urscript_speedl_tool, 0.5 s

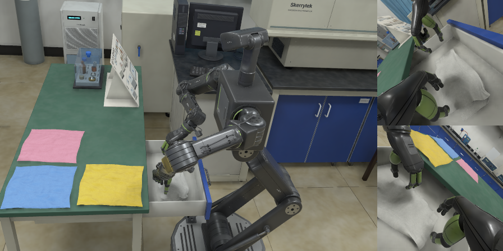R 33 1145 1491, 1 100 0, -97 1 -26, 50, tips 15 14 124, 24 80 125, 6 80 126, -10 40 66, -21 39 60. L 2 1194 1308, 0 100 0, 21 0 -98, 46, tips 15 -17 124, 24 -77 125, 7 -77 125, -10 -40 66, -21 -39 59. Base. Camera 1918, 5 55 84, 100 -9 0

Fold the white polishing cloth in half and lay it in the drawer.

speedl(in_tool([0.000, 0.000, 0.000, 0.00, 0.00, 0.00]), a=5) # right
rq_move(122) # right
set_thumb([0.000, 0.000, 0.000]) # right
set_index([0.000, 0.000, 0.000]) # right
set_middle([0.000, 0.000, 0.000]) # right
set_ring([0.000, 0.000, 0.000]) # right
set_little([0.000, 0.000, 0.000]) # right
speedl(in_tool([-0.007, -0.007, 0.038, 0.00, 0.00, 0.00]), a=5) # left
rq_move(134) # left
set_thumb([0.000, 0.000, 0.000]) # left
set_index([0.000, 0.000, 0.000]) # left
set_middle([0.000, 0.000, 0.000]) # left
set_ring([0.000, 0.000, 0.000]) # left
set_little([0.000, 0.000, 0.000]) # left
set_base([0.000, 0.000, 0.000])
